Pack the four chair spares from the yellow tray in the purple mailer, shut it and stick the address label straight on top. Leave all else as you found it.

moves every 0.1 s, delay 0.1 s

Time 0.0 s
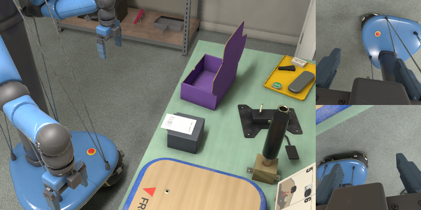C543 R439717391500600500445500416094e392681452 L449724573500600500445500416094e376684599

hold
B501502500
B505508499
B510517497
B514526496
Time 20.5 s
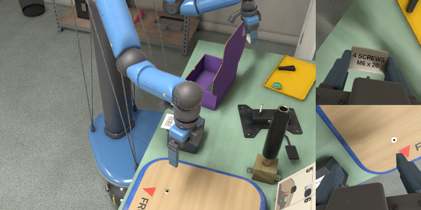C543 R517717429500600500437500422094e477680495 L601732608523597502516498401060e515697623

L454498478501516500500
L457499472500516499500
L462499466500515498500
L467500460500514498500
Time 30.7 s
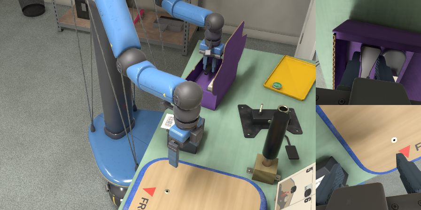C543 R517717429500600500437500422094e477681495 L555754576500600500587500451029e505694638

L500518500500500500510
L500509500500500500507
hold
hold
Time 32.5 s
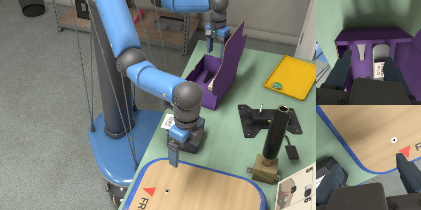C543 R517717429500600500437500422094e477681495 L563733582506600494571491430057e501694637

L525501525500530496500
L525501524499530496500
L526501523499530495500
L526501520499530495500
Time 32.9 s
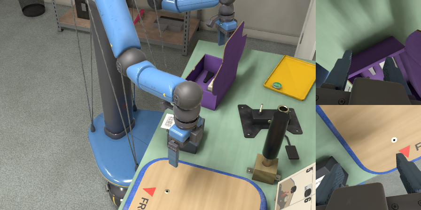C543 R517717429500600500437500422094e477680495 L574732593507599489533487406057e499694631

L526501517499530496500
L526502515499530496500
L525502510499529496500
L525502504500529496500
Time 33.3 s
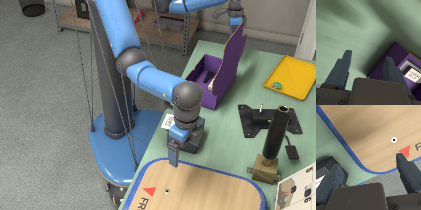C543 R517717429500600500437500422094e477681495 L585733601508598483487484402057e505696625

L526503499500530496500
L527503495499530496500
L526503492499530496500
L525504489499530496500
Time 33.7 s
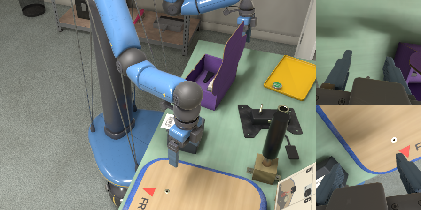C543 R517717429500600500437500422094e477681495 L597734601504598479445485418057e517697623

L523504484499529496500
L522504479500529496500
L521504475500530497500
L521505472500530497500
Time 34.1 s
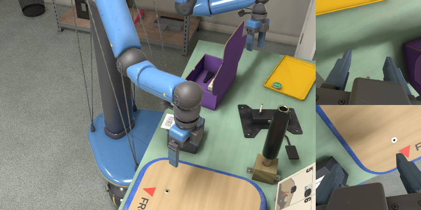C543 R517717429500600500437500422094e477681495 L608737593499597477411488456057e534695619

L520506470500529496500
L519506468500529496500
L519507467500529496500
L518508466500530496500
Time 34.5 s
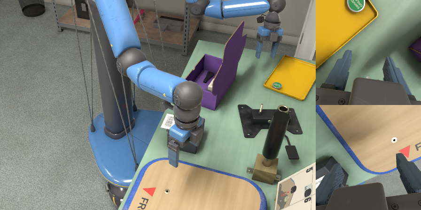C543 R517717429500600500437500422094e477681495 L616739581494598479400492494057e544692615

L518509466501530496500
L518509467501528496500
L515508472500524496500
L511506478500519497500
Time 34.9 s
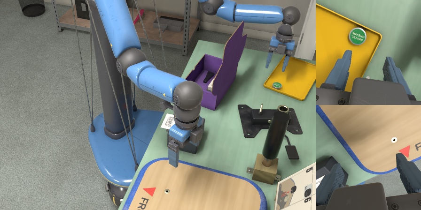C543 R517717429500600500437500422094e477681495 L625744564490598484410498543057e558685605

L506503488500510498500
L502500497500503499500
hold
hold
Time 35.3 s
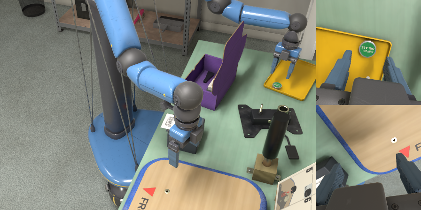C543 R517717429500600500437500422094e477681495 L628745560490598486416500555057e561683602

hold
L500500500
L500505500500500500496
L500514499
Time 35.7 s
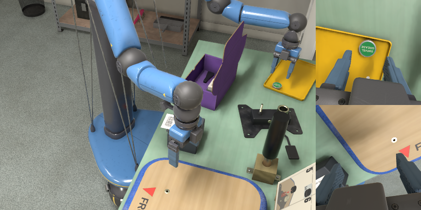C543 R517717429500600500437500422094e477680495 L628746560490598486416500555057e561683602

L500521499
L500525499
L500525499
L499521498
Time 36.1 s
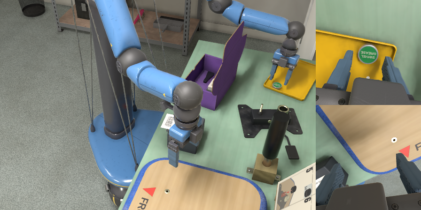C543 R517717429500600500437500422094e477680495 L628755559490598486416500555053e562682602

L499513498
L499505499
hold
hold
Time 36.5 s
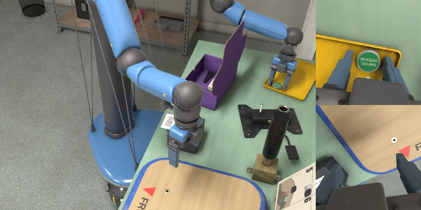C543 R517717429500600500437500422094e477680495 L627760559490598486416500555053e564681601

L500499500500500500481
hold
hold
hold
hold
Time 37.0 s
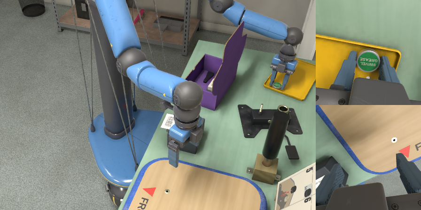C543 R517717429500600500437500422094e477680495 L627760559490598486416500555039e563681601

hold
L500495501
L500486501
L500478500
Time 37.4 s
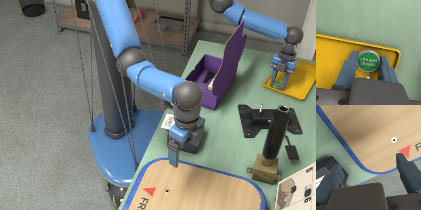C543 R517717429500600500437500422094e477681495 L627759559490598486416500555039e563681601

L499473500
L499478500500500500500
L500489500
L500498500
